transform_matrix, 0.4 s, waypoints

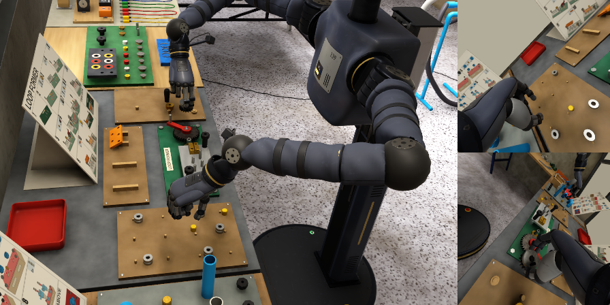R 479 -199 86, -1 -1 -100, -1 100 -1, 37, tips 15 20 124, 24 71 125, 7 72 125, -10 42 56, -22 41 51. L 555 333 111, -1 0 -100, -98 19 1, 19, tips 15 -23 124, 15 -71 126, 6 -44 74, -10 -41 66, -22 -39 60. Base. Camera 685 1108 890, -21 -77 -60, -97 21 8
right matrix: -1.000 -0.008 -0.008 0.479 -0.008 1.000 -0.006 -0.199 0.008 -0.006 -1.000 0.086; gripper: 0.037; thumb: 0.015 0.020 0.124; index: 0.024 0.071 0.125; middle: 0.007 0.072 0.125; ring: -0.010 0.042 0.056; little: -0.022 0.041 0.051
left matrix: -0.188 -0.982 -0.005 0.555 -0.982 0.188 0.003 0.333 -0.002 0.006 -1.000 0.111; gripper: 0.019; thumb: 0.015 -0.023 0.124; index: 0.015 -0.071 0.126; middle: 0.006 -0.044 0.074; ring: -0.010 -0.041 0.066; little: -0.022 -0.039 0.060
base: 0.000 0.000 0.000

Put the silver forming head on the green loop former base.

right matrix: -0.872 0.490 -0.002 0.481 0.490 0.872 -0.005 -0.161 -0.001 -0.005 -1.000 0.086; gripper: 0.022; thumb: 0.016 0.037 0.121; index: 0.023 0.063 0.123; middle: 0.006 0.064 0.122; ring: -0.011 0.042 0.056; little: -0.021 0.041 0.051
left matrix: -0.188 -0.982 -0.005 0.555 -0.982 0.188 0.003 0.333 -0.002 0.005 -1.000 0.111; index: 0.015 -0.071 0.125; ring: -0.010 -0.040 0.066; little: -0.021 -0.039 0.060
